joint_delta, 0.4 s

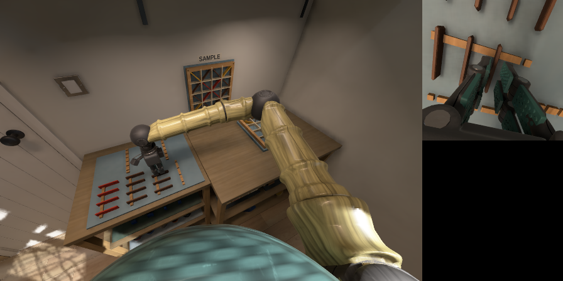R joints 93 8 80 107 90 80 -10, 556 212 861, 0 0 -100, 95 32 0, 17. Torso joints 608. Base. Camera 131 -9 1459, 71 -8 -70, -11 -99 0

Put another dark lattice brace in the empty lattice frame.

R500503500502500499499500 B500500500
